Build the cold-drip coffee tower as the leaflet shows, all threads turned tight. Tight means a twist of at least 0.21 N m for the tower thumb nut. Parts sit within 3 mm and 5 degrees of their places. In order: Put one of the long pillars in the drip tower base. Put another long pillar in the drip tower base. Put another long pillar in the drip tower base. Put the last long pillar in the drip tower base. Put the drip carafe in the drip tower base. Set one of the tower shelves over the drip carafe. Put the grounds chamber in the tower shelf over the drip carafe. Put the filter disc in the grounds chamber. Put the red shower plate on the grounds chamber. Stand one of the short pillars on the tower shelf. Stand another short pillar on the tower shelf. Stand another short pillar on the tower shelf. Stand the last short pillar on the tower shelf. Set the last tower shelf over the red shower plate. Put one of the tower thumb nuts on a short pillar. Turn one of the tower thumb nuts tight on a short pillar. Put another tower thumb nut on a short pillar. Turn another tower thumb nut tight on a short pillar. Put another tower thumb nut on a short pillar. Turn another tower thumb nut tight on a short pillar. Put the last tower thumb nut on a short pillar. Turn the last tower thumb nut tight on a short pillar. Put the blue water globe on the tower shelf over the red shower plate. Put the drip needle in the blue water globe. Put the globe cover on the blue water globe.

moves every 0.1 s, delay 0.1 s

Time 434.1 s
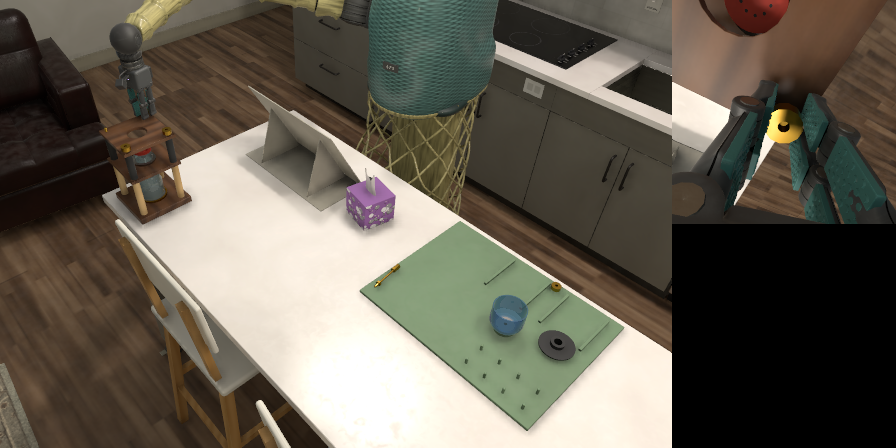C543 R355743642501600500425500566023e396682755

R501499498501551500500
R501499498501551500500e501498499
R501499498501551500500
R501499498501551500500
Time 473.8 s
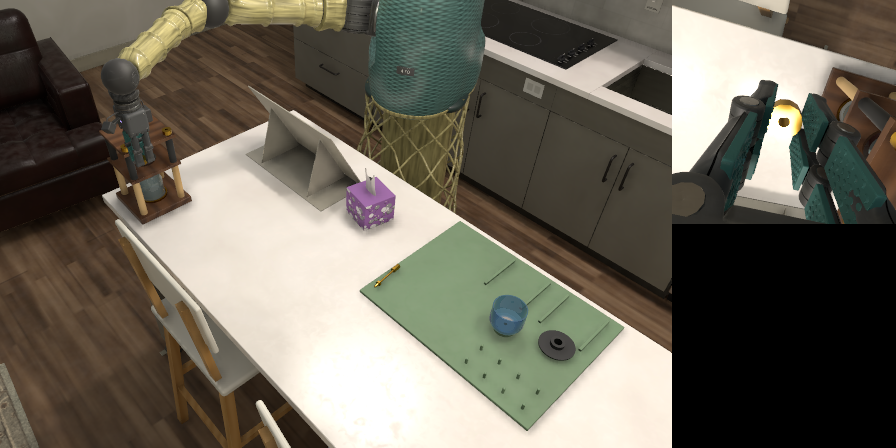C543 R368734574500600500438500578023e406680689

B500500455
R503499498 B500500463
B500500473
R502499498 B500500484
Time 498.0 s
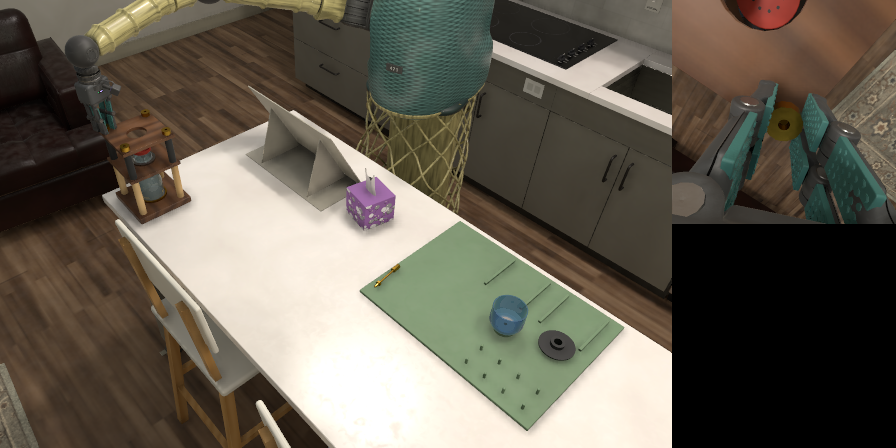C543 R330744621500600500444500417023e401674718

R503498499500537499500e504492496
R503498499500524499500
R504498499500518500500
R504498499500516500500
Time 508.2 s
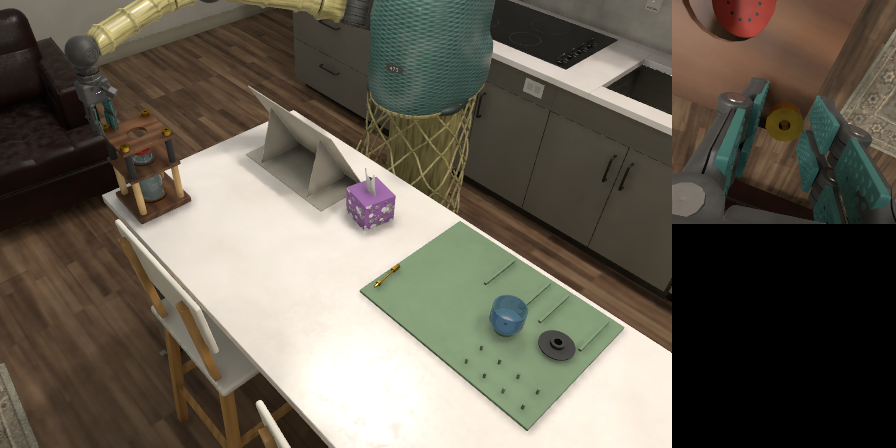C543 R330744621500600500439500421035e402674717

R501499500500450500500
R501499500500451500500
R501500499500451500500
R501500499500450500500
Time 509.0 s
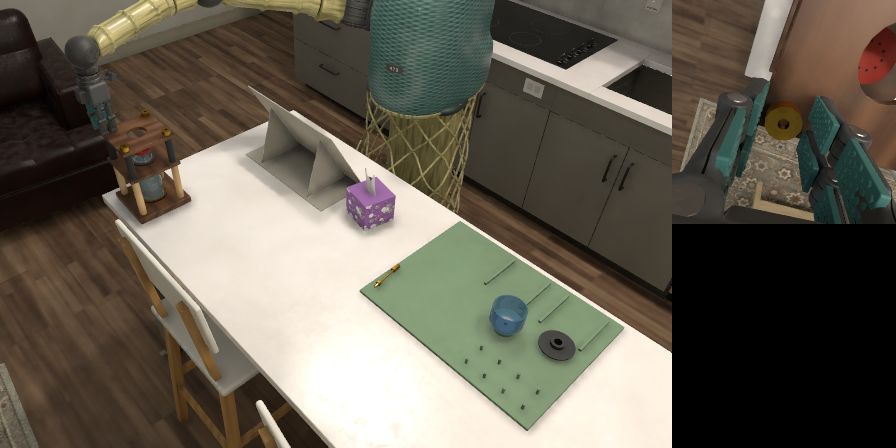C543 R330743621500600501577500436035e400678718

R501500500500450500500
R501499500500450500500
R501499500500450500500
R501499500500450500500
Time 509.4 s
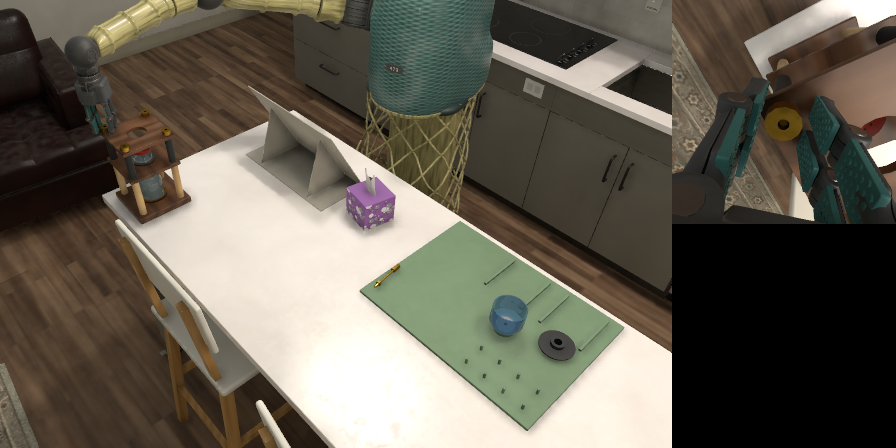C543 R330744621500600501600500507035e400680719

R501499500500450500500
R501499500500450500500
R501500500500454500500
R501499499500471500500
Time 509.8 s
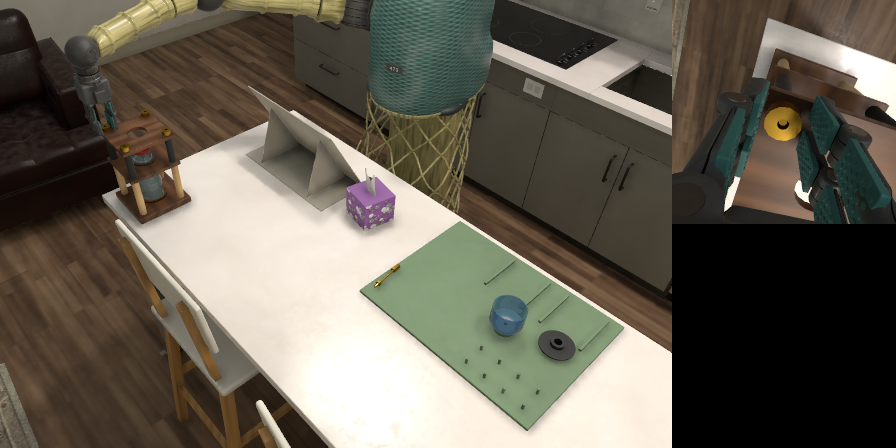C543 R330744621500600501567499574035e399682719

hold
hold
R502499500500500500465
hold
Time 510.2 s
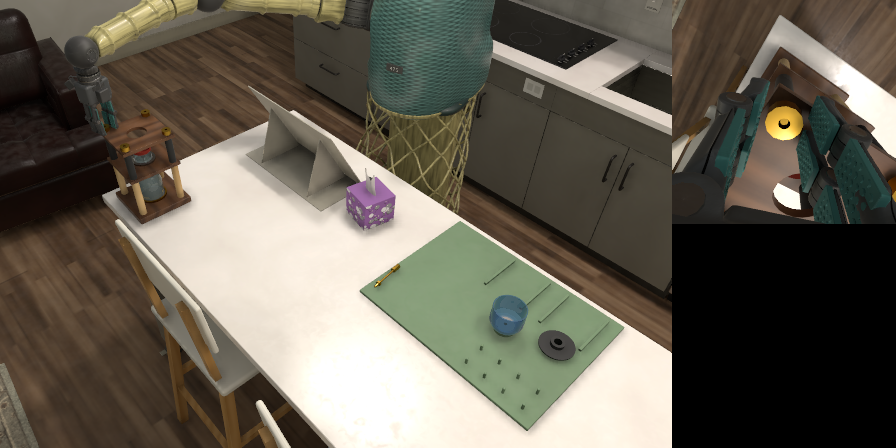C543 R330743621500600501554499584035e399682719

hold
hold
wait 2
R501499500500522501500
R501499500500543501500
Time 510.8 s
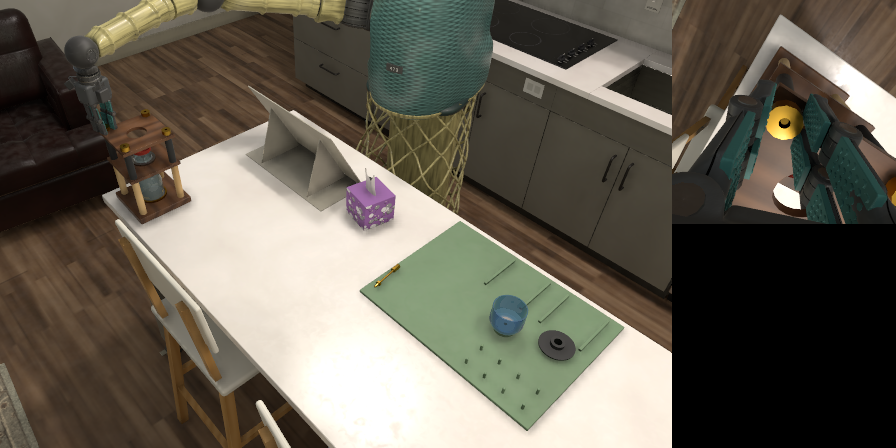C543 R330743620500600501553499584025e399682719

R501499501500550500500
R501499501500550500500
R501499501500550500500
R501499501500550500500
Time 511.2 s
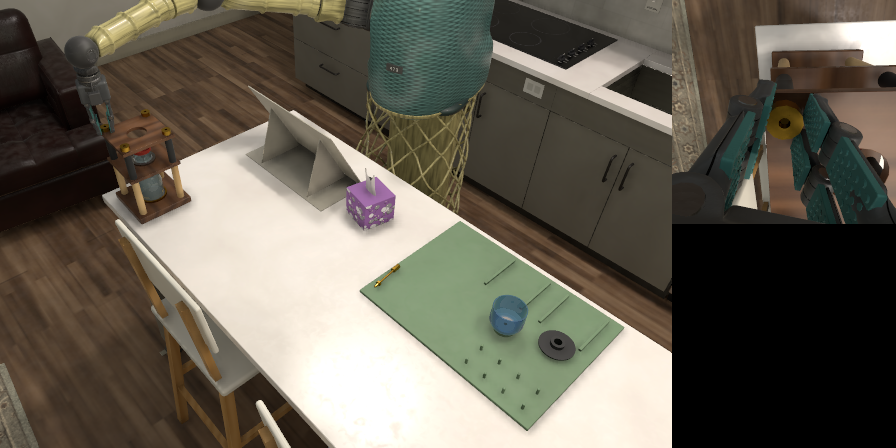C543 R330744620500600501596500529025e400681719

R502499501500550500500
R502499501500550500500
R502499501500550500500
R502499501500550500500
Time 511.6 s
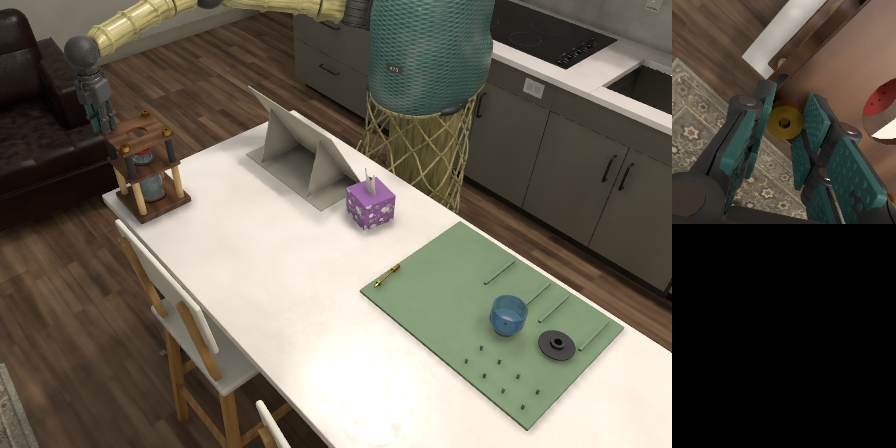C543 R330744620500600501589500455025e400679718

R502499500500550500500
R502499500500550500500
R502499500500550500500
R502499500500550500500
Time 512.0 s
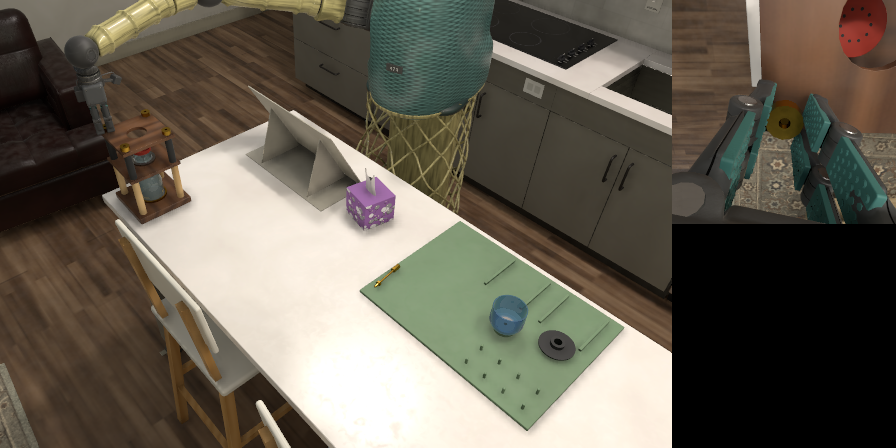C543 R330744621500600500533500406025e401677718

R502499500500550500500
R502499500500550500500
R502499500500550500500
R502499499500550500500
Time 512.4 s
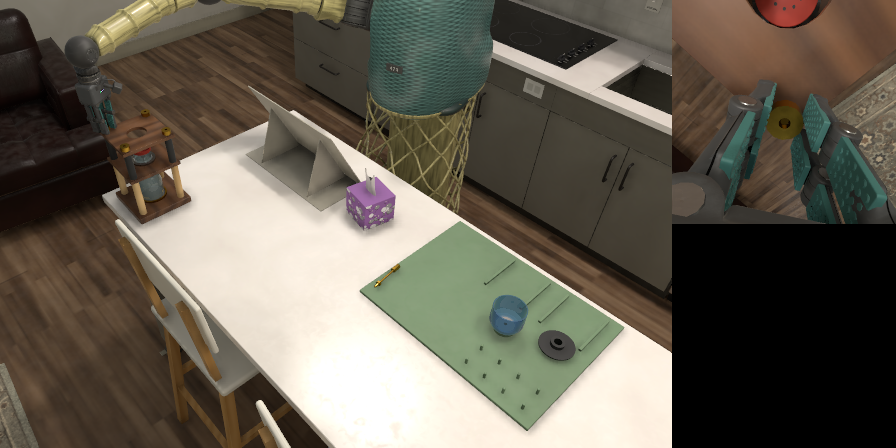C543 R330744621500600501458500409025e401675717

R501499499500550500500
R501499499500550500500
R501499500500489500500
hold
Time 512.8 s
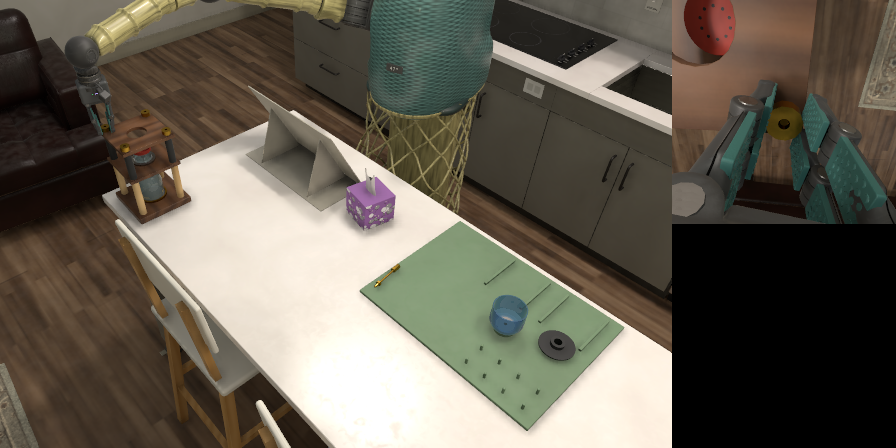C543 R330744621500600501407500463024e402673716

hold
hold
hold
R501499500500512500500
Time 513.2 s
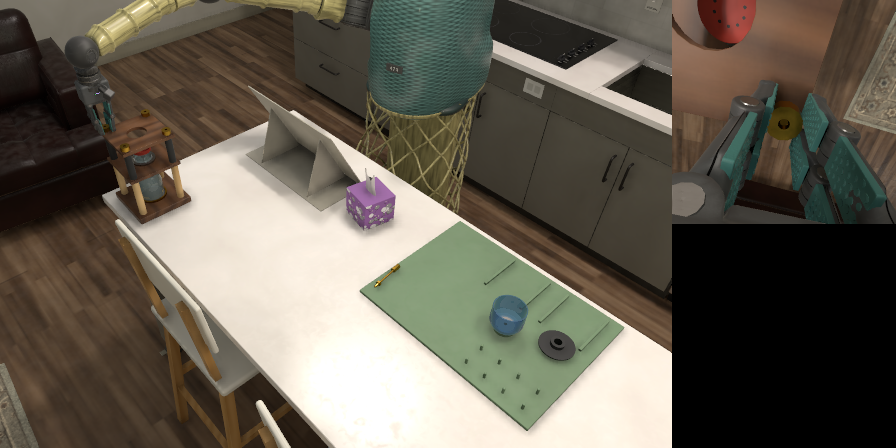C543 R330744621500600501421500438023e402674717

R501499500500521500500
R501499500500515500500
R501499500500506500500
hold
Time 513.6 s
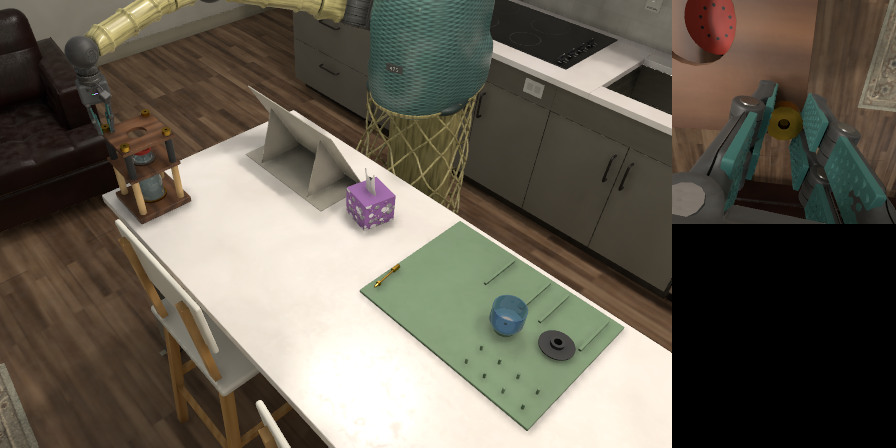C543 R330744621500600501411500455023e402673716

hold
R501499500500510500500
R501499500500518500500
R501499500500513500500
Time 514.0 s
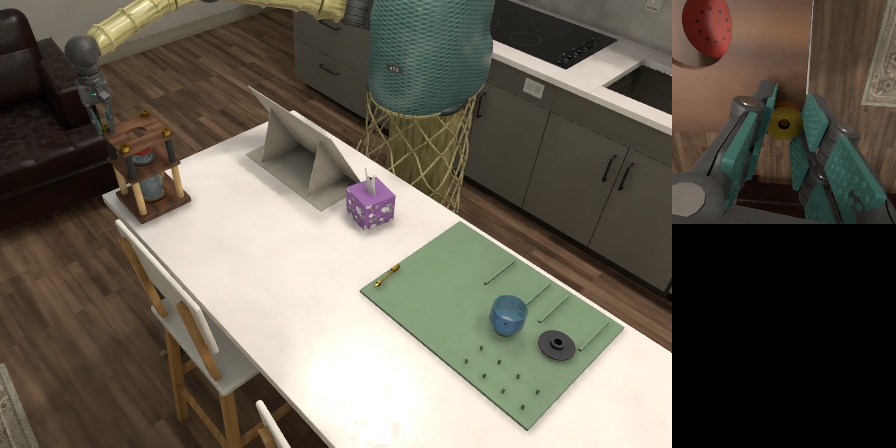C543 R330744621500600501408500461023e402673716

hold
hold
R501499500500509501500
R501499500500515500500
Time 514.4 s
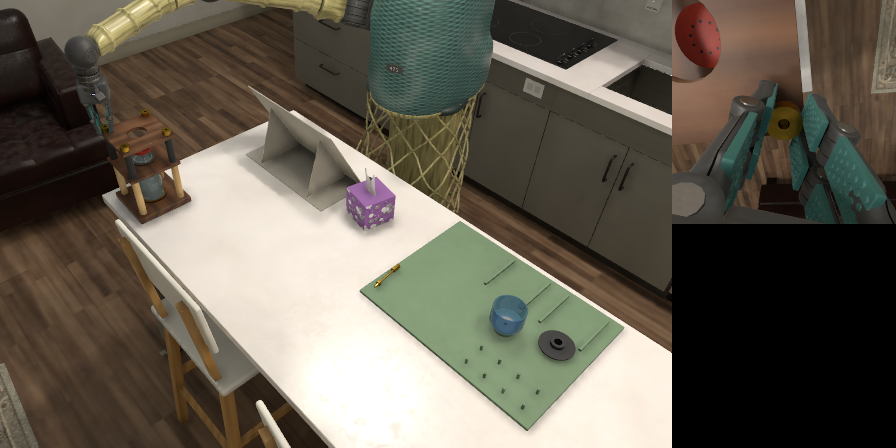C543 R330744621500600501404500471023e402673716

R501499500500511500500
hold
hold
R501499500500502500521
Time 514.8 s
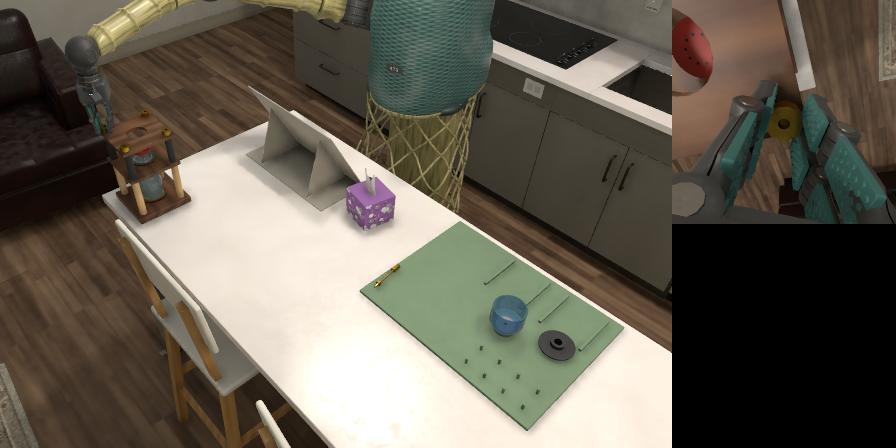C543 R330744621500600501401500485023e402672716

hold
hold
hold
R501498499
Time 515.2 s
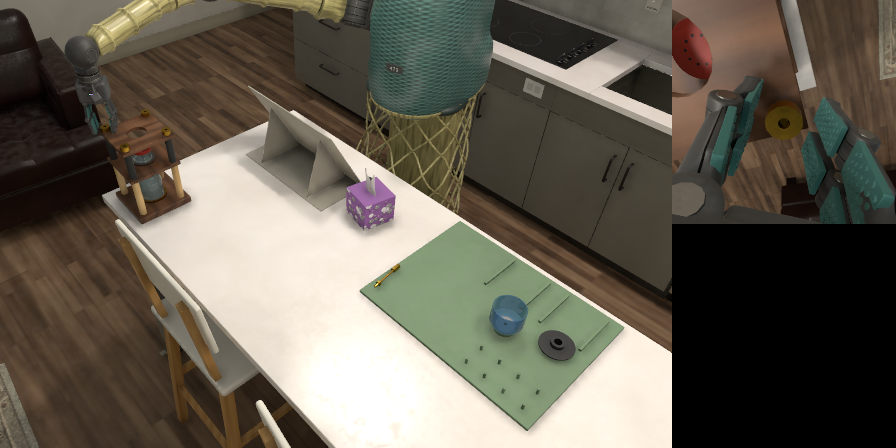C543 R330744621500600501401500486044e402672716

R503490498500499500500
R506484496500498500540
R515489489500496500540
R522498483500494500540
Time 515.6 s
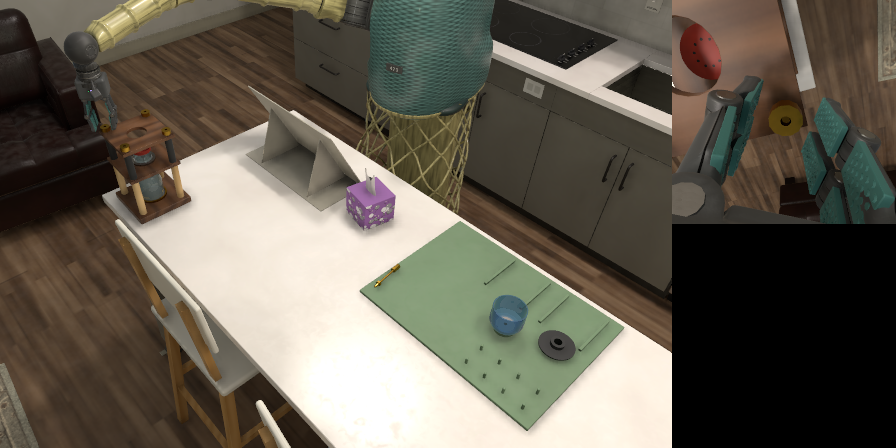C543 R331740619500600500401500484050e403671716

R520503483500495501540
R514503488500496500522
R507501495
hold
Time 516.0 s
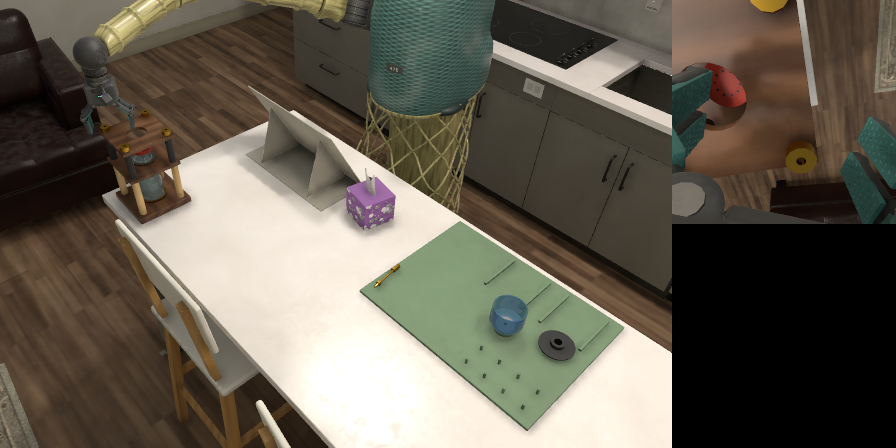C543 R339741613500600501403500477106e404669714

hold
hold
hold
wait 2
B500500502
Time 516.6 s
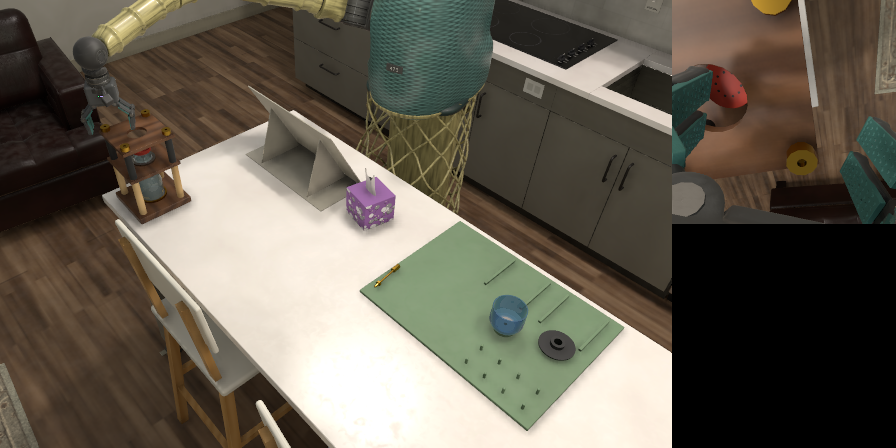C543 R339741613500600500403500477106e404670714

B500500508
B500500517
B500500526
R503499497 B500500535
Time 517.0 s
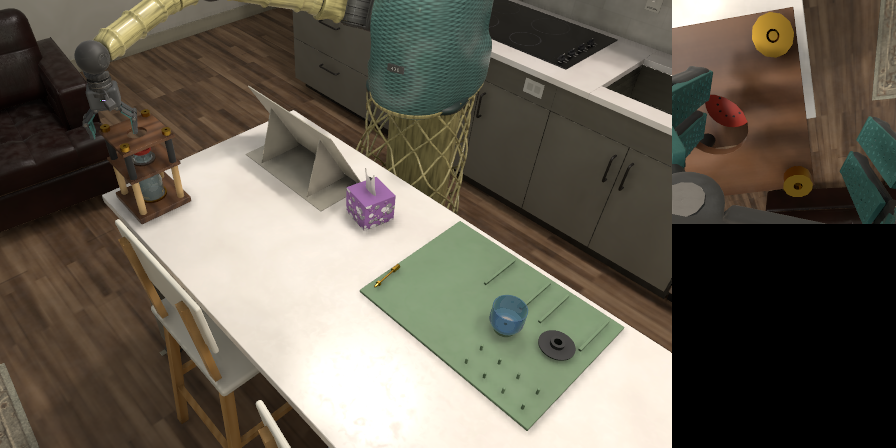C543 R344741605500600500404500474106e405670709

B500500543
B500500550
R502500499 B500500557
B500500564
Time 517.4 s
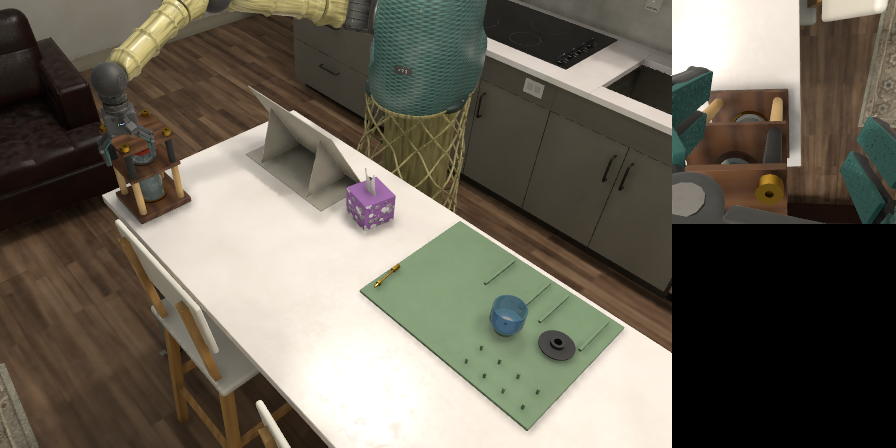C543 R365741573500600500408500460106e410670687

R502499498 B500500569
B500500573
R503498500 B500500576
B500500578
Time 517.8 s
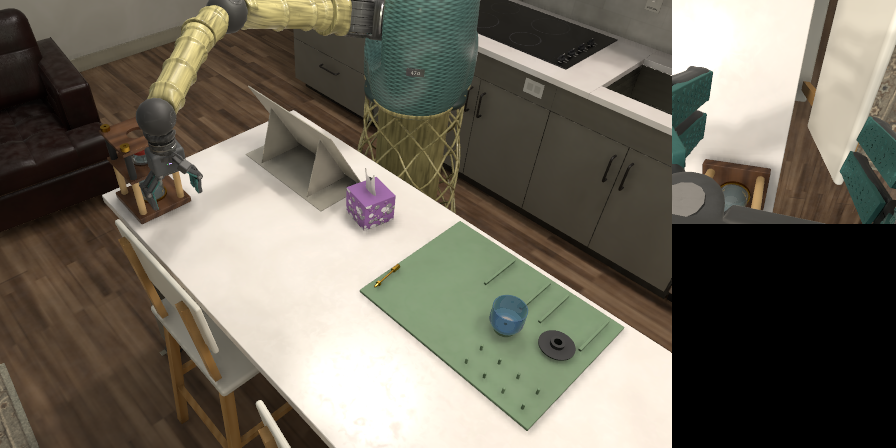C543 R406741530500600501419501441106e425670653

B500500580
B500500581
B500500579
B500500577
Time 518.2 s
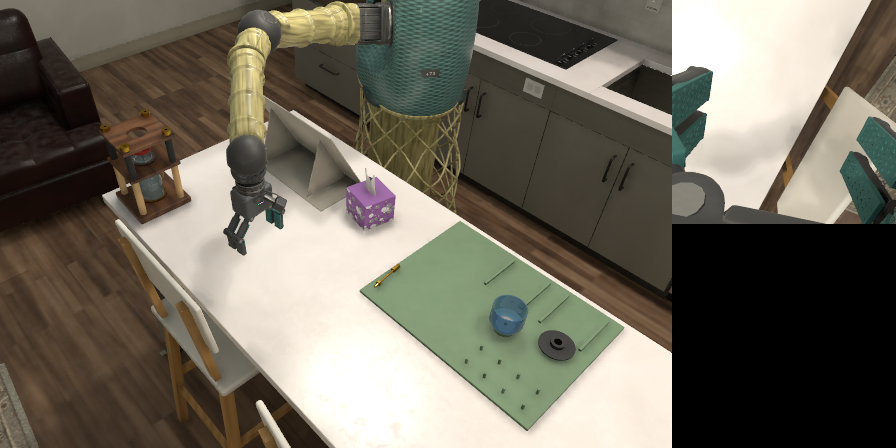C543 R463741494500600501436501423106e451670618

B500500575
B500500571
B500500566
R500499501 B500500560
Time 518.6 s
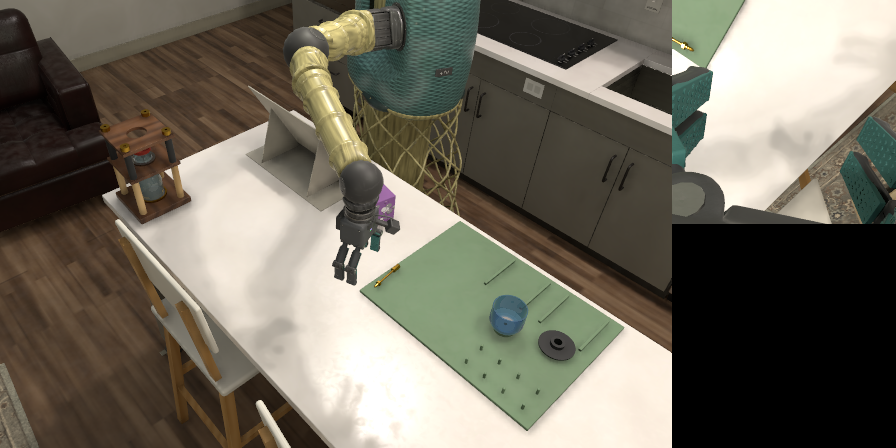C543 R521741475500600501455500411106e483670592

R499499501 B500500554
B500500547
R499499501 B500500539
B500500530
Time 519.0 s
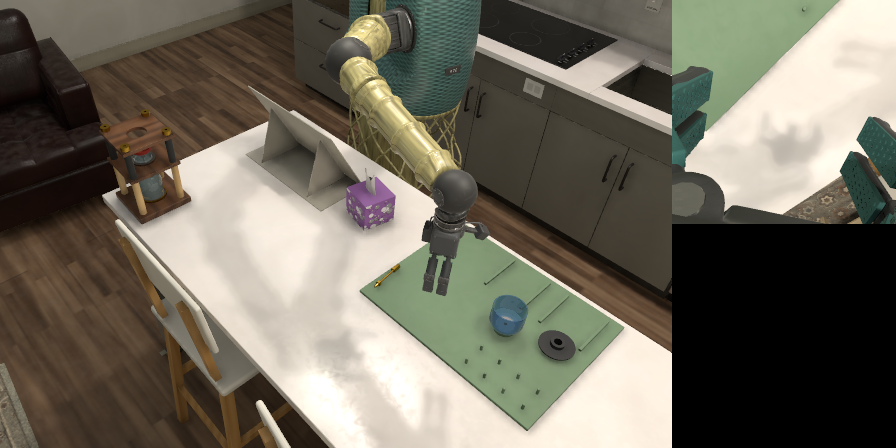C543 R564741469499600501469500405106e509670578

R498499501 B500500521
B500500513
R498499501
hold
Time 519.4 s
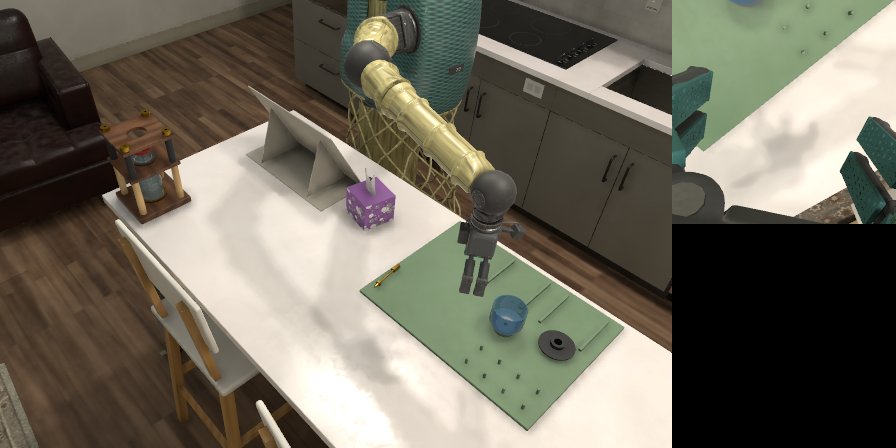C543 R579741469499600500475500403106e520670574

hold
hold
hold
R510509505500497500500
R520520511500494500500
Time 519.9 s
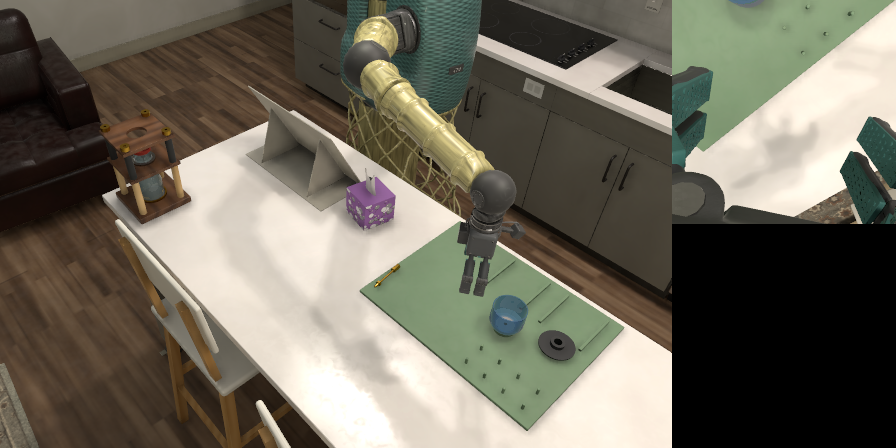C543 R578741469500600500475500403106e520669574

R531532516500492500500
R539539519500489500500
R543543521500488500500
R542543521499488500500
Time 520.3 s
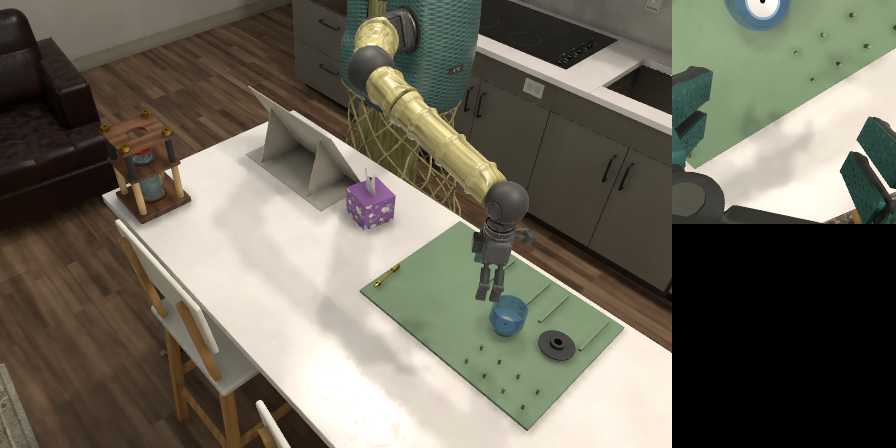C543 R591754475500600501487500401106e523673572

R538540521499489500500
R534535518500490500500
R525526513500493499500
R519517509500495499500
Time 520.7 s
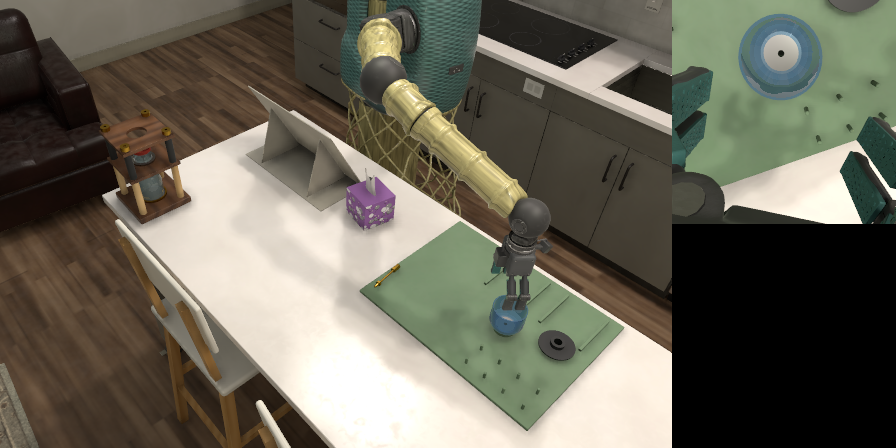C543 R608772484499600500504500400106e531679570

R509507505
R503501502
hold
hold
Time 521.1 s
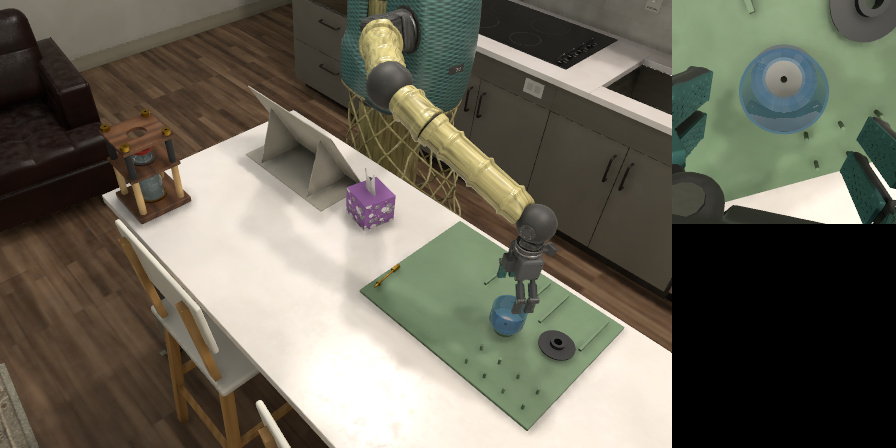C543 R613777486500600500509500400106e534681569

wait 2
R499507501
R500516501
R501525501
R502530501
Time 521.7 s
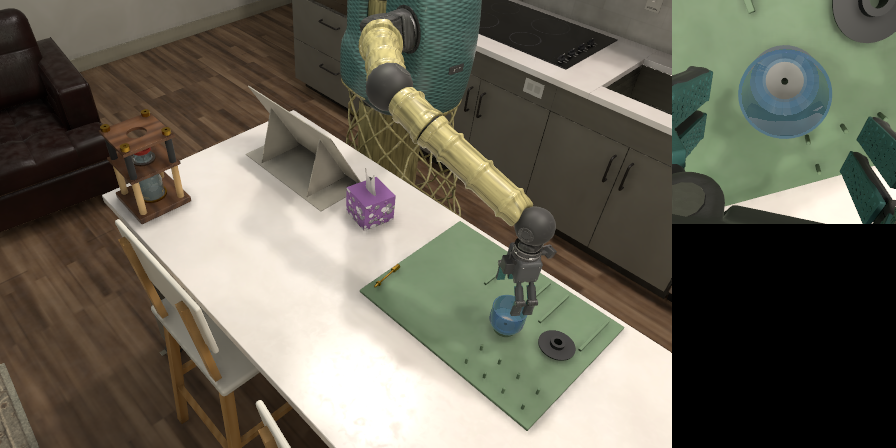C543 R613780486500600500509500400106e534682569

R501530502
R501526502
R501518501
R501512501
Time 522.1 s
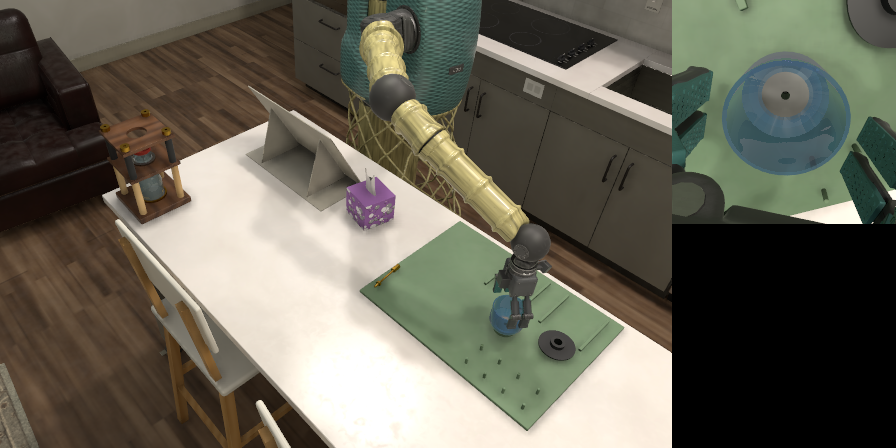C543 R613793487500600500509500400106e536689568

R500506500
hold
hold
R502499501500500500460
